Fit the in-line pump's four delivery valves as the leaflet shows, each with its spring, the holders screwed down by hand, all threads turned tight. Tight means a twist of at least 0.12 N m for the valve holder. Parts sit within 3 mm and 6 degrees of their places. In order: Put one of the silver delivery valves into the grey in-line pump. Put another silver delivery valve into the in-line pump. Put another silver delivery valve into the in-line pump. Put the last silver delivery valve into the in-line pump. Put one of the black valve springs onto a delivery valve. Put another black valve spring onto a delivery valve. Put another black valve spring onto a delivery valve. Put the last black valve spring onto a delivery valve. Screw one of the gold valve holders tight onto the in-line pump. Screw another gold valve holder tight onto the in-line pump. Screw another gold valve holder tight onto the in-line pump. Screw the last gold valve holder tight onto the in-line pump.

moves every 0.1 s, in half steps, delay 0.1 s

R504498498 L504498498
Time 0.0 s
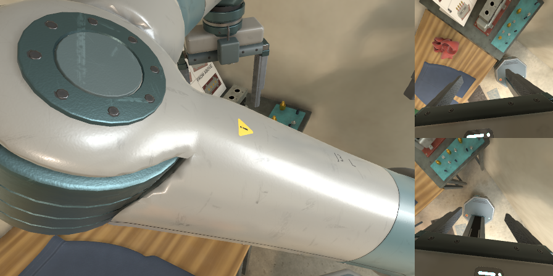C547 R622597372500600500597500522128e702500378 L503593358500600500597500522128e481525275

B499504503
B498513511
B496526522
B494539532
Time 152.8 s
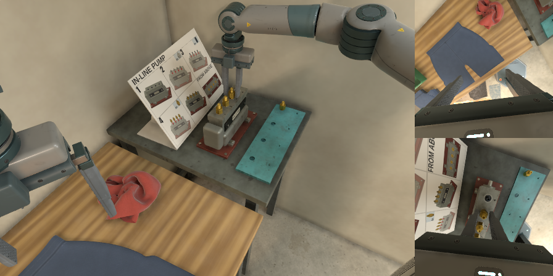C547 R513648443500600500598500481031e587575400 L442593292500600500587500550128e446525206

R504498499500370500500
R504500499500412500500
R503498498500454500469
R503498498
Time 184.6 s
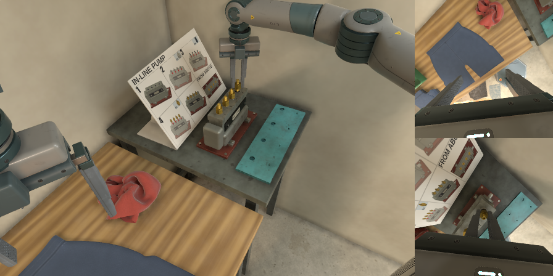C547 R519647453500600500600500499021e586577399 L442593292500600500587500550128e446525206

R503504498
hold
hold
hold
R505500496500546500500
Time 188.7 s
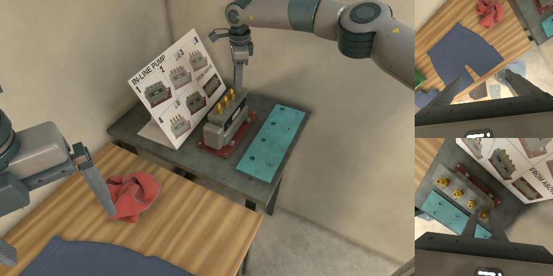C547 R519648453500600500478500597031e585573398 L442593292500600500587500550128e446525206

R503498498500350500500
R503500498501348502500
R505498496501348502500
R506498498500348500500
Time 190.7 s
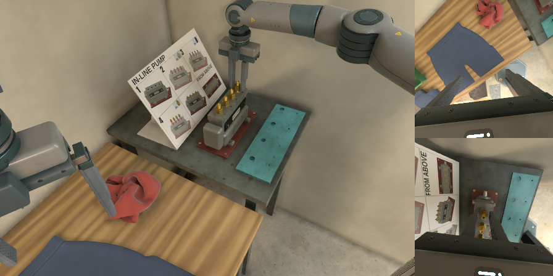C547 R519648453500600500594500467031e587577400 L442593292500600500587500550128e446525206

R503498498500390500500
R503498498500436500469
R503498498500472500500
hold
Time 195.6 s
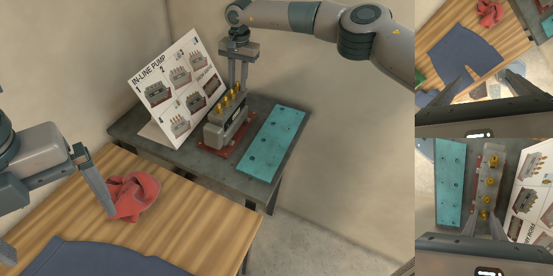C547 R519649453501600500404500530031e585574399 L442593292500600500587500550128e446525206

R503498498500350500500
R505498496501348502500
R505498496501348502500
R506498498500348500500
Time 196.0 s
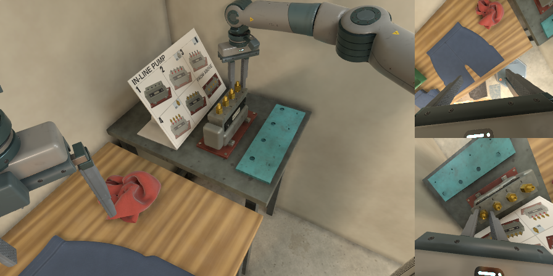C547 R519649453500600500414500449031e586575399 L442593292500600500587500550128e446525206

R503498498500350500500
R503498498500350500500
R503500498500348500500
R503498498500348500500
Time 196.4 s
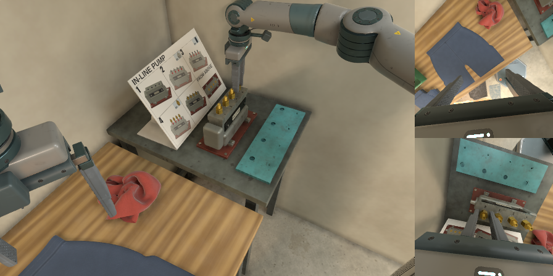C547 R519649453500600500479500402031e586576399 L442593292500600500587500550128e446525206

R503498498500348500500
R504498499500348500500
R503498498500348500500
R503498498500348500500
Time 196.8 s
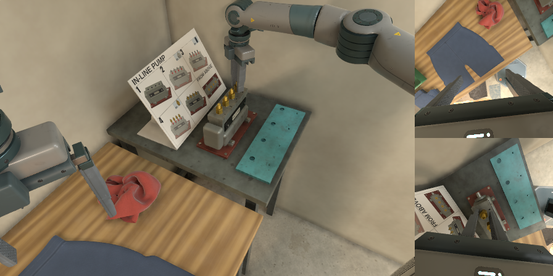C547 R519649453500600500558500419031e586577400 L442593292500600500587500550128e446525206

R503498498500348500500
R506498498500350500500e488502497
R506498498500354500500
R504498499500390500500
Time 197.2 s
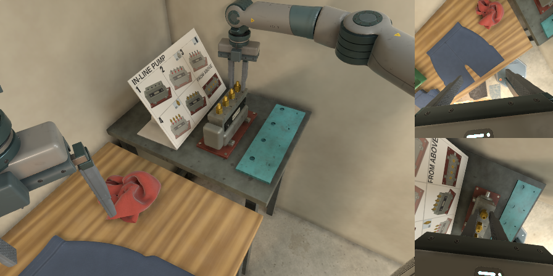C547 R519649453500600500599500488031e586577400 L442593292500600500587500550128e446525206

R503498498500434500469
hold
hold
hold
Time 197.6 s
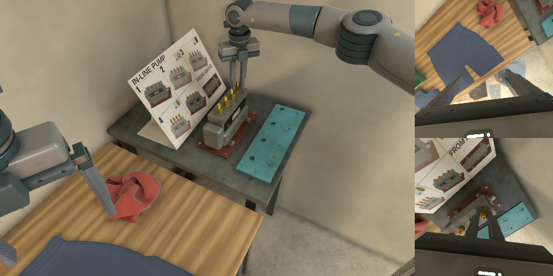C547 R519649453500600500597500526021e586577399 L442593292500600500587500550128e446525206

hold
hold
R505498496500546500500
R505498496500592500500
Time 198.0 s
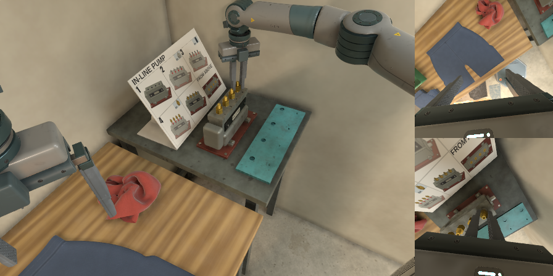C547 R519649453500600500598500522021e586577400 L442593292500600500587500550128e446525206

R505498496500630500500
R505498496500644500500
R505498496500650500500
R505498496500652500500
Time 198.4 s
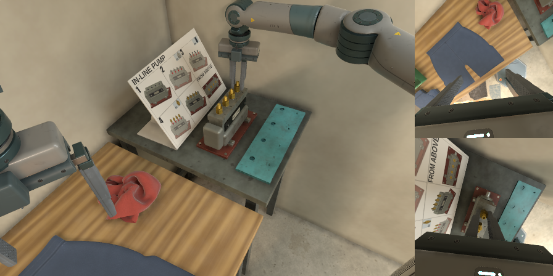C547 R519649453500600500587500451021e586577400 L442593292500600500587500550128e446525206

R505498496500652500500
R505498496500652500500
R505498496500652500500
R505498496500652500500
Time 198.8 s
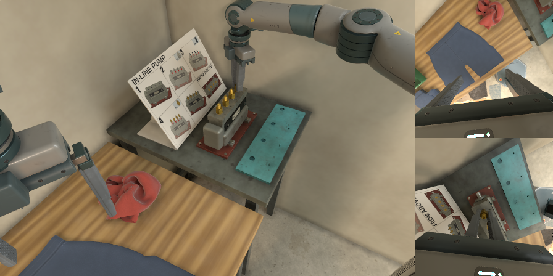C547 R519649453500600500522500402021e586576399 L442593292500600500587500550128e446525206

R505498496500652500500
R505498496500652500500e484496492
R505498496500652500500
R505498496500652500500
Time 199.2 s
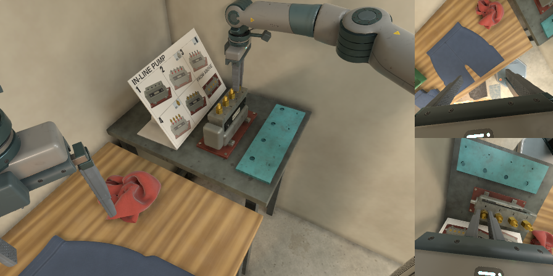C547 R519649453500600500443500418021e586575399 L442593292500600500587500550128e446525206

R505498496500652500500
R505498496500652500500
R505498496500652500500
R505498496500652500500
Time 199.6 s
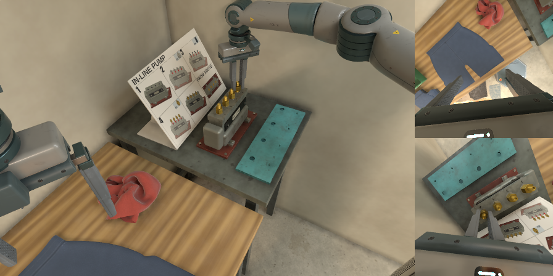C547 R519649453500600500401500487021e585575399 L442593292500600500587500550128e446525206

R505498496500652500500
R505498496500652500500
R505498496500652500500
R505498496500652500500
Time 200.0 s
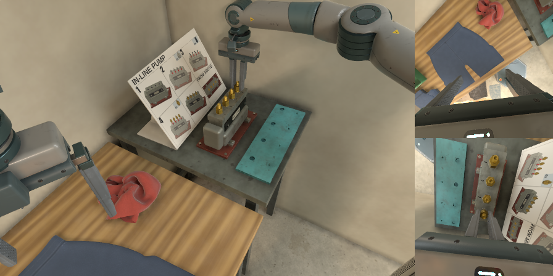C547 R519649453500600500418500557021e585574399 L442593292500600500587500550128e446525206

R505498496500652500500
R505498496500652500500
R505498496500648500500
R505498496500614500500e490496493
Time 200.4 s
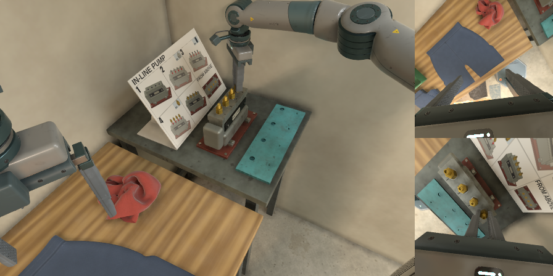C547 R519649453500600500496500600021e585573398 L442593292500600500587500550128e446525206

R505498496500570500510
hold
hold
hold
